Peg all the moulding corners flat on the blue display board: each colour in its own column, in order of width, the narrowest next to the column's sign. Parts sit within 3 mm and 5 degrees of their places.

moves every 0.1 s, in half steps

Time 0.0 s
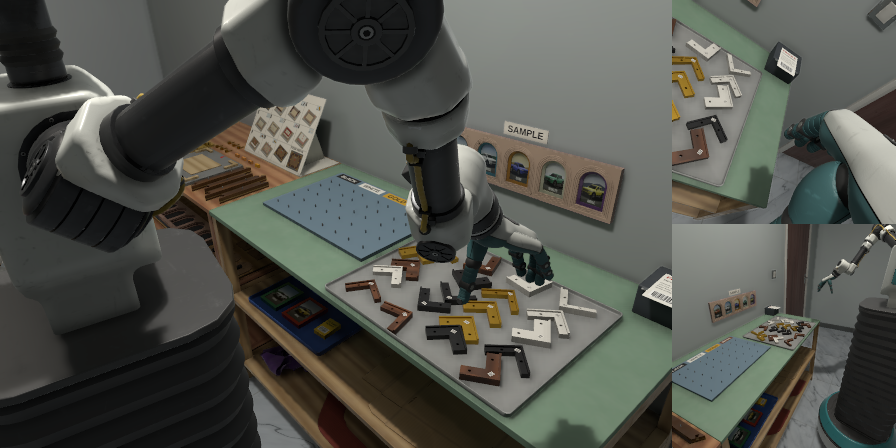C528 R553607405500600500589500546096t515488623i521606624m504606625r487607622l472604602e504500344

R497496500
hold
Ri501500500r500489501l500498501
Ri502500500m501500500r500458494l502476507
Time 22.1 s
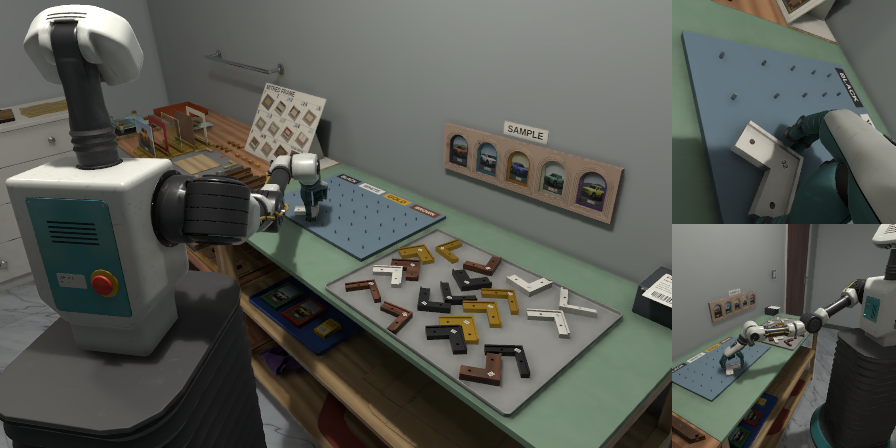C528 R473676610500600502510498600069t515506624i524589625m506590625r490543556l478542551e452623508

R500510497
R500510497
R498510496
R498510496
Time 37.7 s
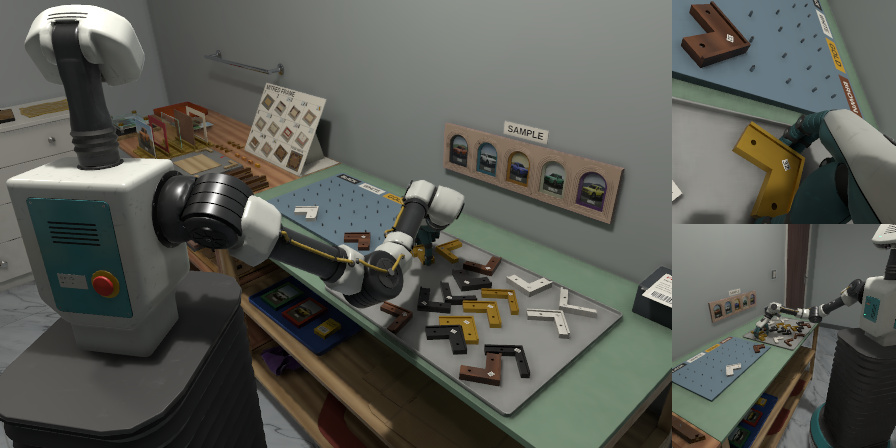C528 R550679544500600503481497598069t515506624i524589625m507590625r490540561l479540555e510637455

R496492499r500500497l500500498
R496484499
R498470499r500501498l500501498
R500458497
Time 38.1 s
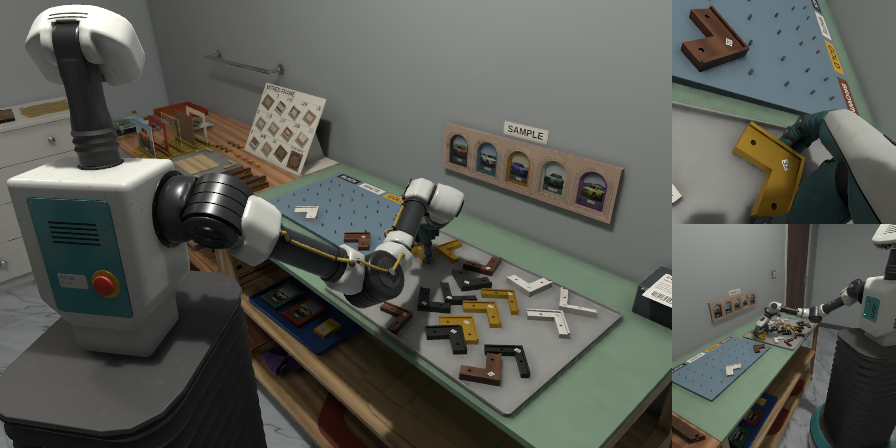C528 R550677544500600503481497598069t515506624i524589625m507590625r491540559l479540553e510636455

R490454507
R471462525500504500500r499501498l500501499
R446472547502508501500
R426480564500510500500
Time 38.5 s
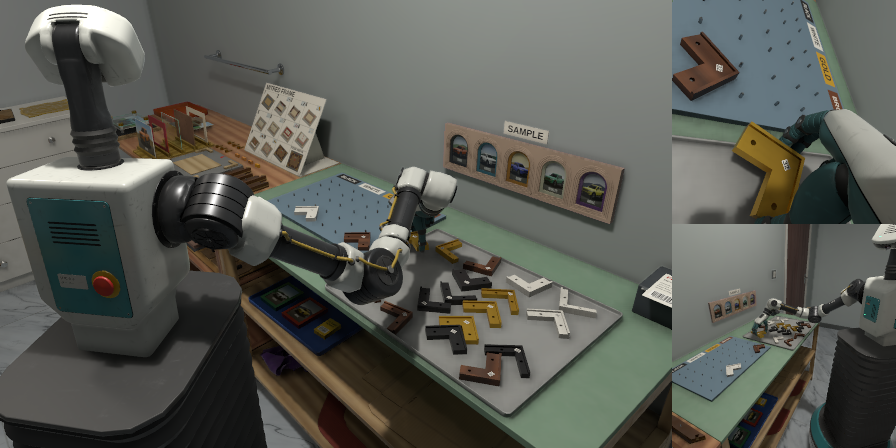C528 R545670549499600503483497599069t515506624i524589625m507590625r490541557l478541552e509637458

R414486573500512500500r500502499
R407490575500512500500
R406496569500514500500
R404496565500514500500
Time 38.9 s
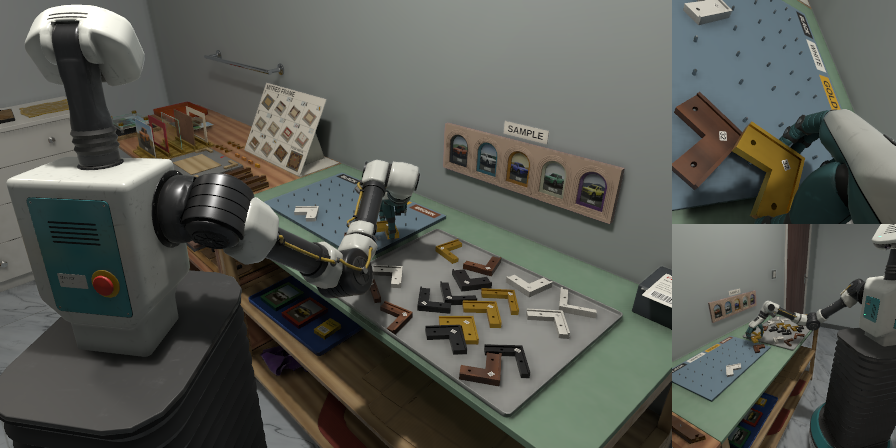C528 R527668564499600503492497600069t515506624i524589625m507590625r490543556l478541551e494643472

R403496564501514498500
R401494563501516498500
R401496560500516500500
R399496559500516500500
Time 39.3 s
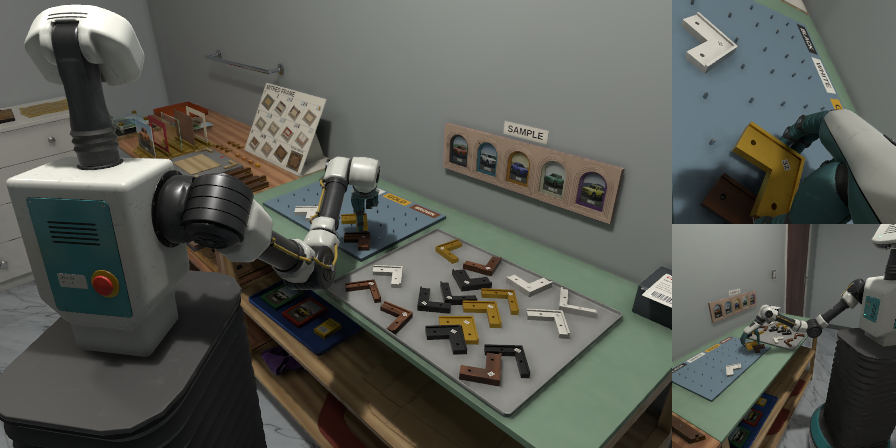C528 R508668577500600503503497600069t515506624i524589625m507590625r490543556l478541551e476646484

R408500551501514498500
R424506540501510498500t504537494i498480499m499482498
R449510527500508500500
R477510510
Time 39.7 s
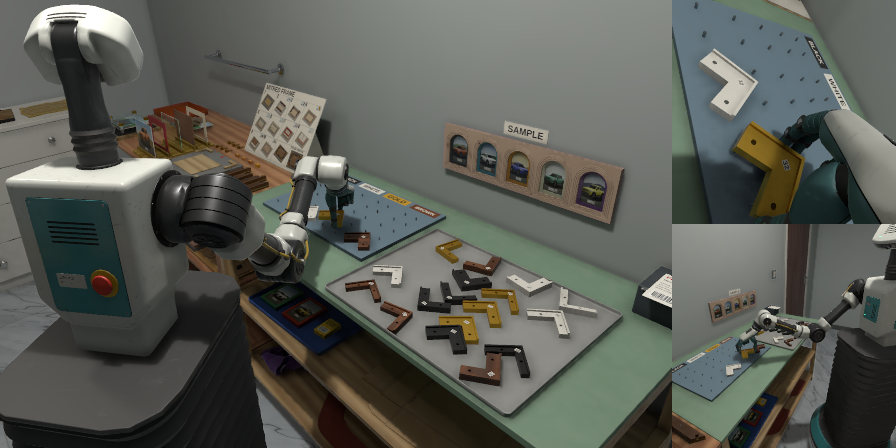C528 R492670586500600503511497599069t516505625i524589625m506589625r490543556l478541551e462645490

hold
R500502497
hold
hold
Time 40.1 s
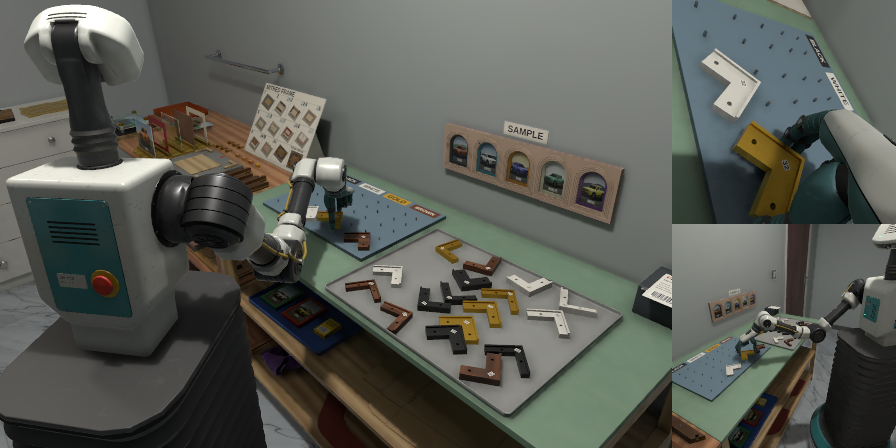C528 R492671586500600503512497599069t516505625i524589625m506589625r490543556l478541551e461645490

hold
R497504498500496497500
R496512499498494496500
R496516499t501538493
R499510502
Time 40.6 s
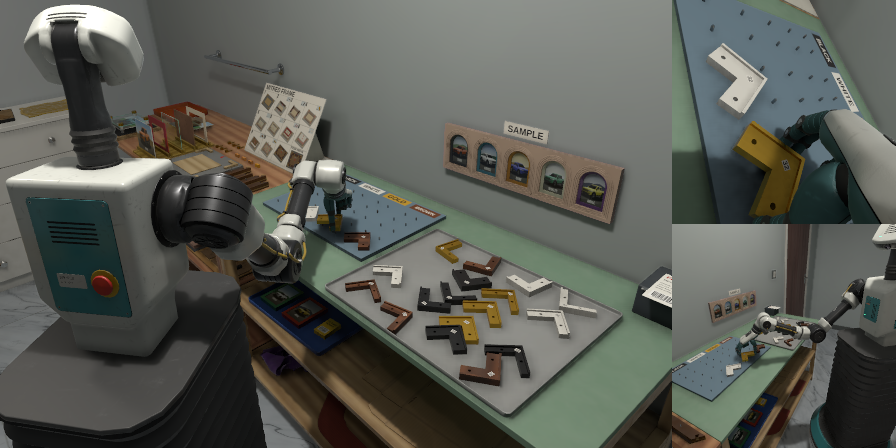C528 R492673586502600502509498600069t516506625i524589625m506589625r490543556l478541551e461645490

R498512499498500499500
R500514497
hold
R498504499
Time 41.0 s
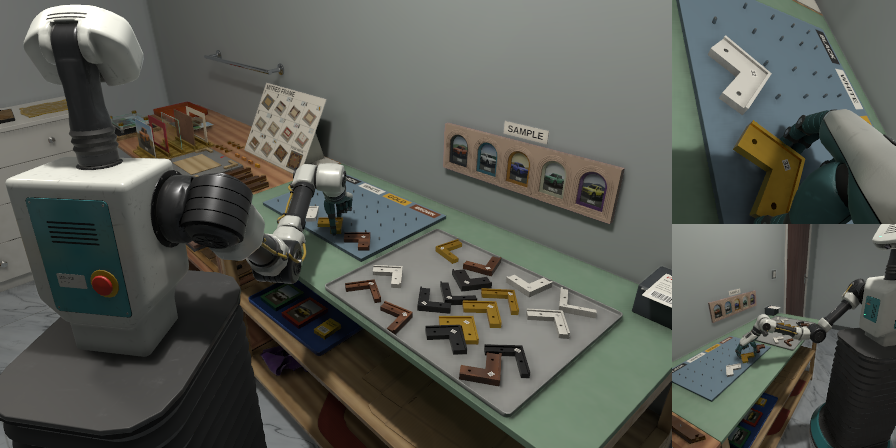C528 R492676586502600501509499600069t516506624i524590625m506590625r490543556l478541551e461645490

hold
hold
hold
R497502498
R497506498
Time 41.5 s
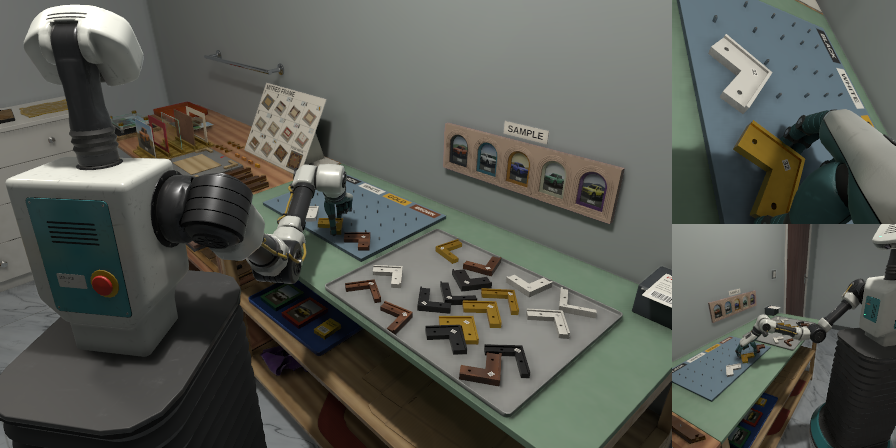C528 R492677586502600501509499600069t515506624i524589625m506590625r490543556l478541551e461645490

R498510499
R498510499
hold
hold
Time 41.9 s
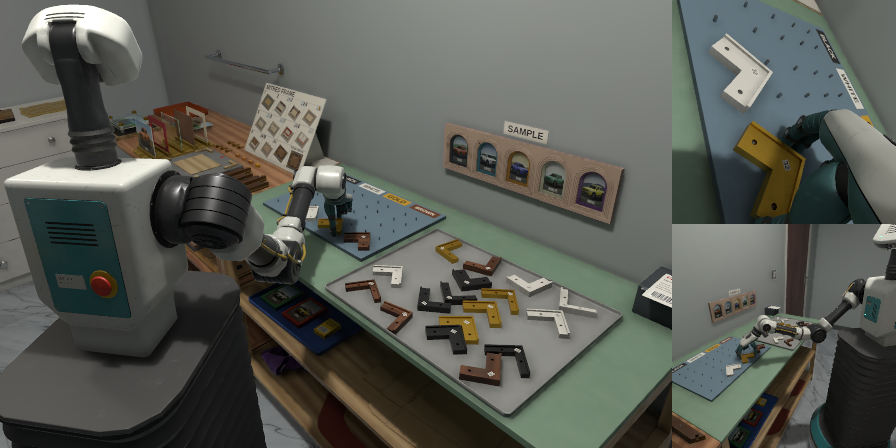C528 R492677586502600502509498600069t515505624i524589625m506589625r490543556l478541551e461645490

R497504498t500519499i500490500m500491499
R498500496t500501500i500501500m500500501
Rt500498500i500502500m500502500
R498498496t500497500i500504500m500504500
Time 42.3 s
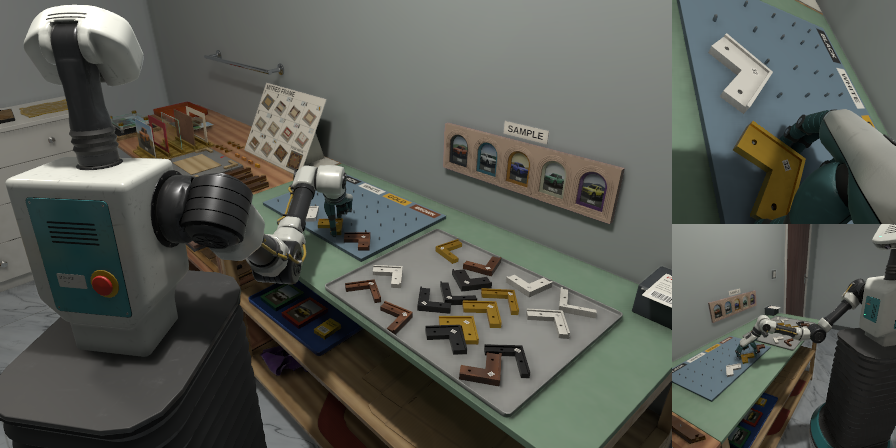C528 R492677586502600501509498600073t515503624i524591625m506591626r490543556l478541551e461645490

R497496498t500490500i500508500m500509500r500499502l500499502
R497492498m500507500r500497503l500499504
R497480498t500495500i500501500m500503500r500498506l500499503
R498466499t500502500m500498499r500499503l501498503
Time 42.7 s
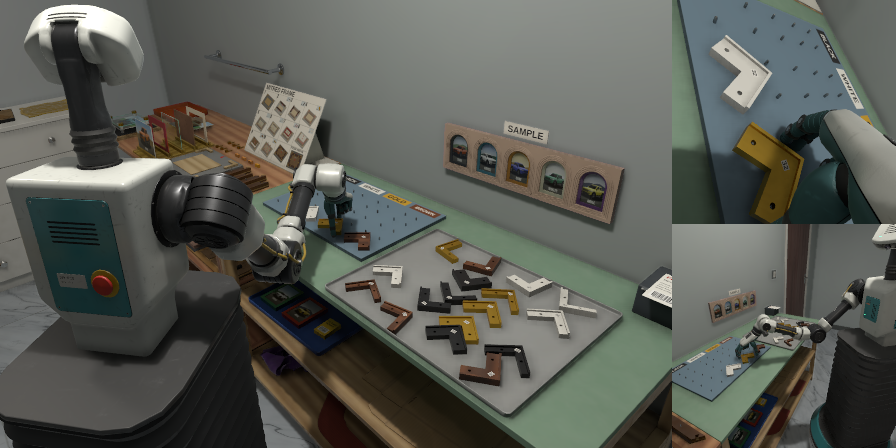C528 R492675586502600501509499600088t515494624i524597625m506598626r490540561l478540555e461645490

R498456499r500500502l501498503
R498454499r500500502l501499503
R498468499t500501500
R498484499r500500502l500500502
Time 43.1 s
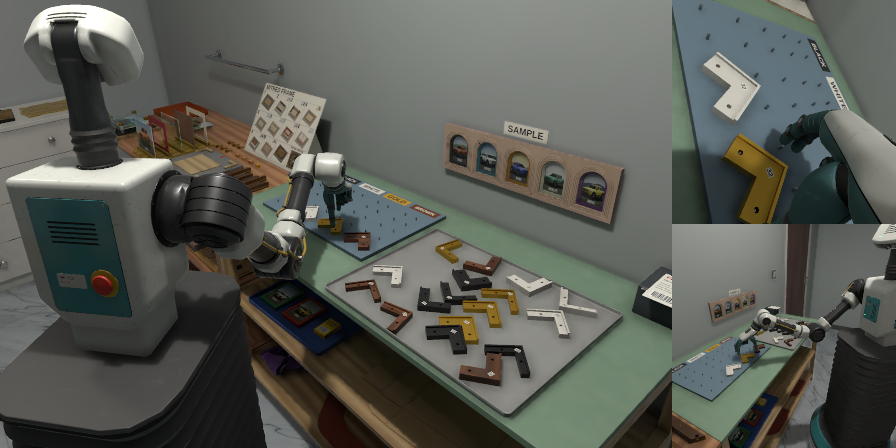C528 R492668586502600501509498600083t515497624i524596625m506596625r490540563l479539558e461643492

Rr500500502
Rr500500502
Rr500500502l500501501
B499498495
B495494481
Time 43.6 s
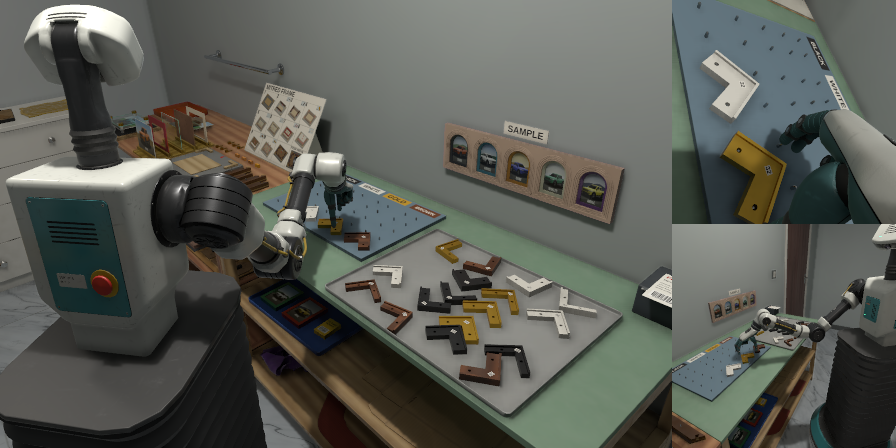C528 R494668585502600501510499599083t515497624i524596625m506596625r490540566l478539560e461643491

B490488463
B487484450
B486483448
B488486456
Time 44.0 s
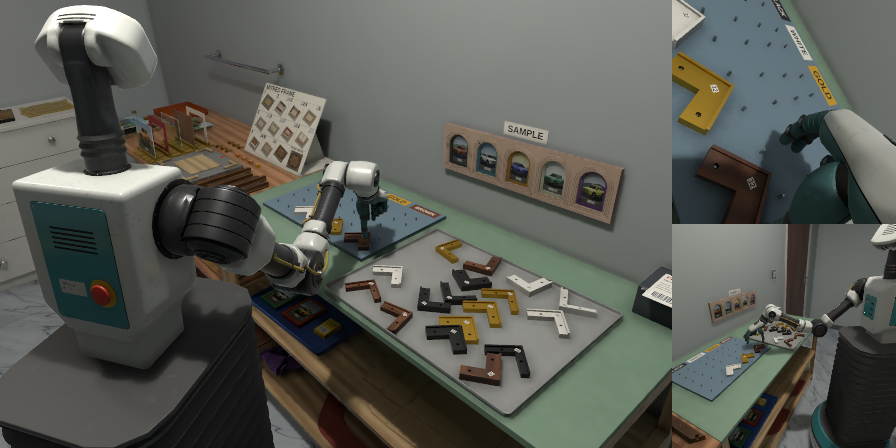C528 R519668564502600501524498597083t515497624i524596625m506596625r490540566l478539560e472644477

B493491472
hold
hold
hold
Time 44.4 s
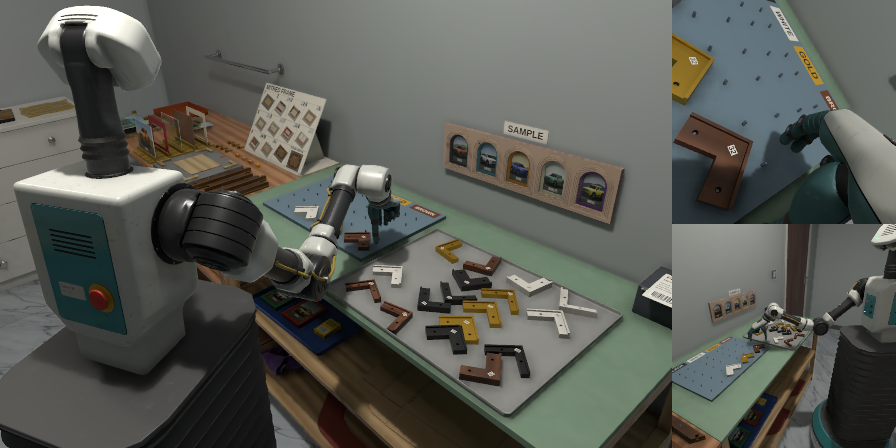C528 R523668560502600501526499596083t515497624i524596625m506596625r490540566l478539560e476643472

hold
hold
hold
hold
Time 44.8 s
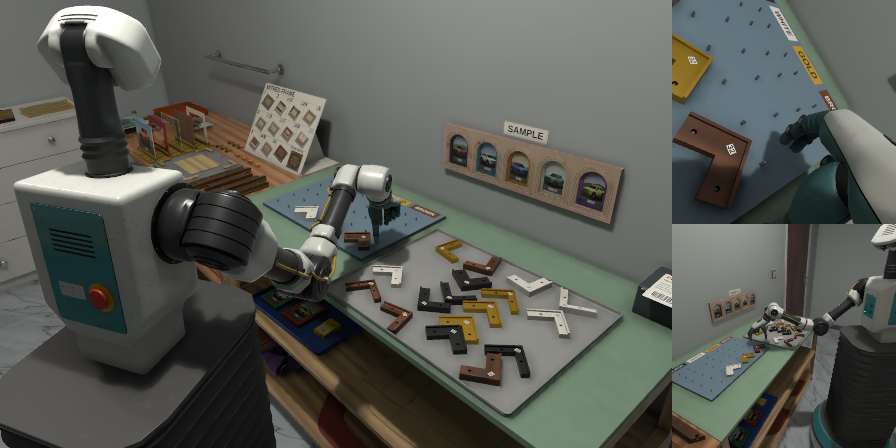C528 R523668559502600501527499596083t515497624i524596625m506596625r490540566l478539560e476643472

hold
hold
hold
R509496479500508500500
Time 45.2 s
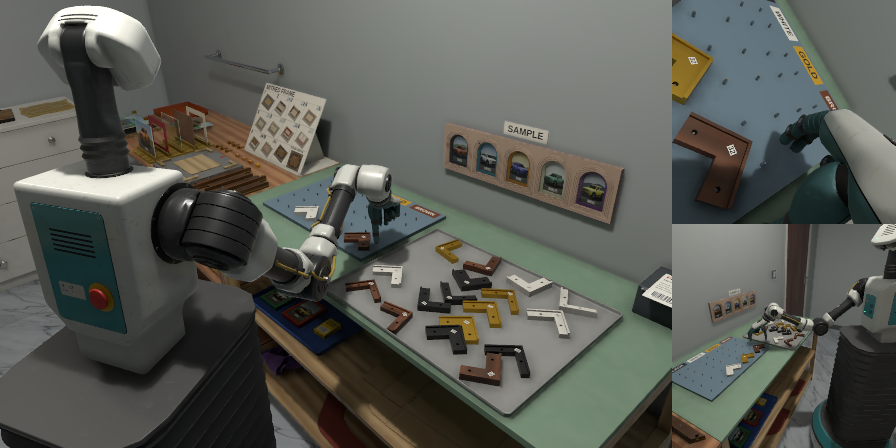C528 R523668560502600501527499596083t515497624i524596625m506596625r490540566l478539560e476643472

R518496456500518500500
R530498432500528500500
R536496417500536500500
R538496411500538500500
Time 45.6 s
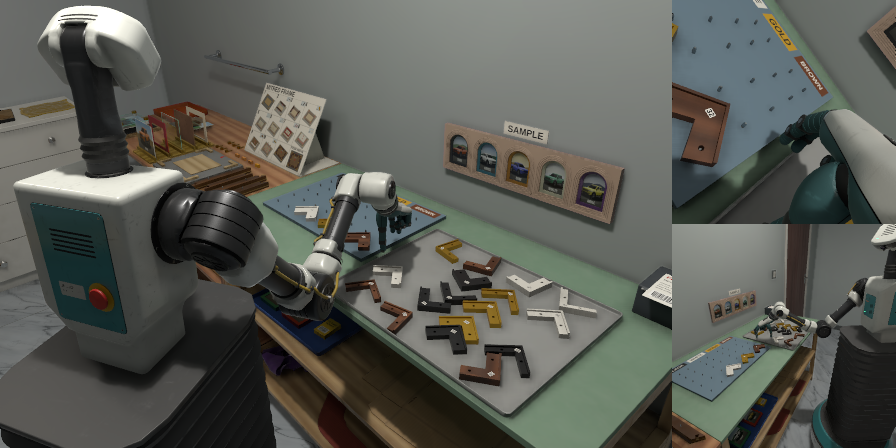C528 R530668545502600501546498589083t515497624i524596625m506596625r490540566l478539560e477650464

R538496411500538500500
R535498411500538500500
R535498411500540500500
R534496413500538500500
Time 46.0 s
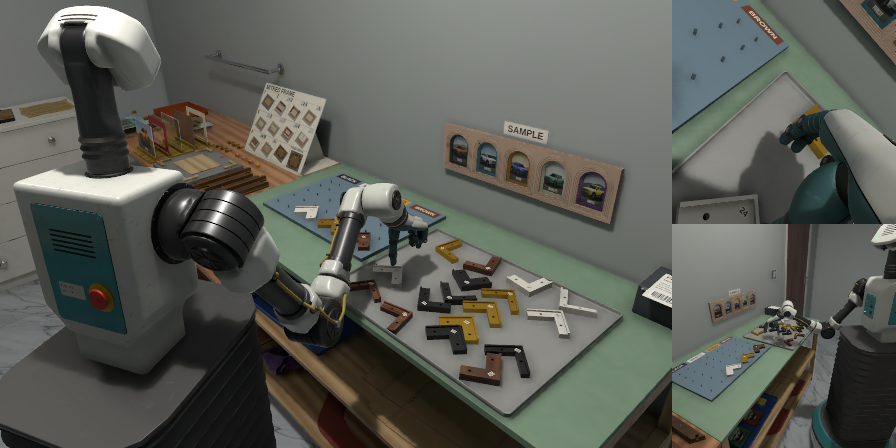C528 R538668527502600501569498573083t515497624i524596625m506596625r490540566l478539560e481656451

R535496411500538500500
R533496412500538500500
R531496410500540500500
R530496412500538500500
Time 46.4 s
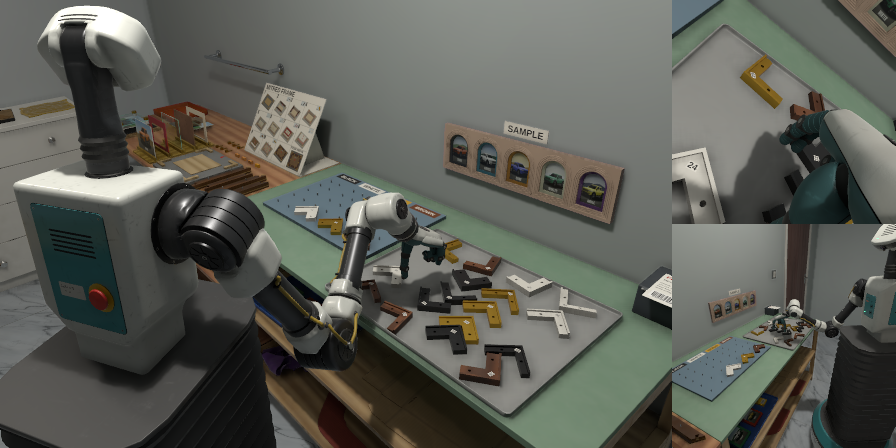C528 R545668509502600501586497551083t515497624i524596625m506596625r490540566l478539560e487659437

R530498415498538499500
R530496415498538499500
R529496416500538500500
R527496415500538500500
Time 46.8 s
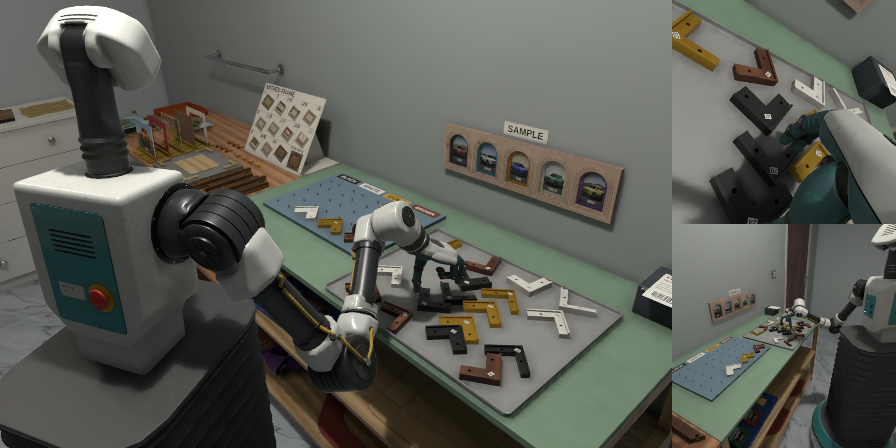C528 R551668492503600501596497526083t515497624i524596625m506596625r490540566l478539560e494657421

R525496418500538500500
R524496420500538500500
R522498426500538500500
R517504438500532500500
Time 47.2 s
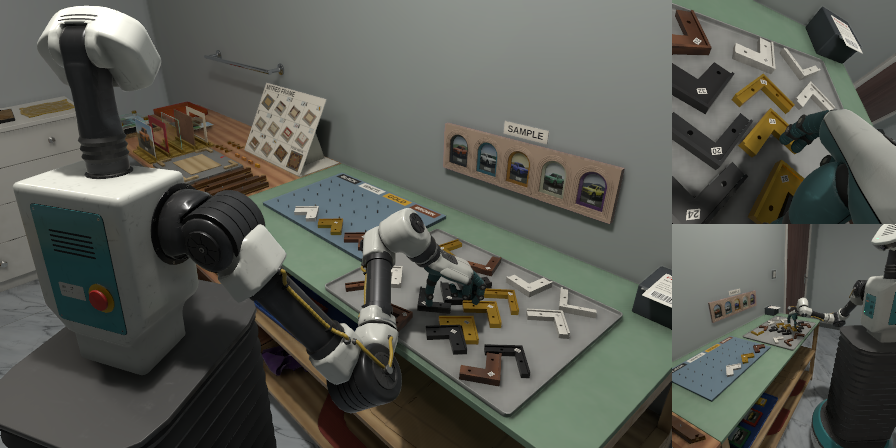C528 R556668476503600501600497500083t515497624i524596625m506596625r490540566l478539560e503650406

R513508454498524499500
R507510475498514499500
R502508491
R497504500
